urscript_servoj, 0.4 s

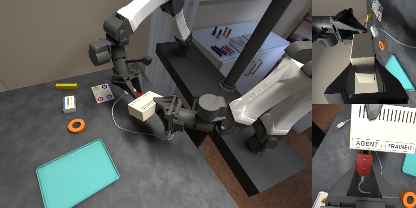R joints 23 40 74 62 58 86, 420 -6 140, -16 50 -85, 89 45 10, 29. L joints 22 5 159 -61 73 76, 380 72 163, 75 -62 -21, -5 27 -96, 40. Camera 569 392 601, -33 -56 -76, -92 37 13
servoj([0.4089, 0.7001, 1.2963, 1.0822, 1.0174, 1.5053]) # right
rq_move(156) # right
servoj([0.3863, 0.0810, 2.7835, -1.0674, 1.2734, 1.3205]) # left
rq_move(120) # left

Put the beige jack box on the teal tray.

servoj([0.4301, 0.6929, 1.3013, 1.0737, 1.0190, 1.5220]) # right
rq_move(172) # right
servoj([0.3893, 0.0861, 2.7833, -1.0707, 1.2752, 1.3221]) # left
rq_move(136) # left
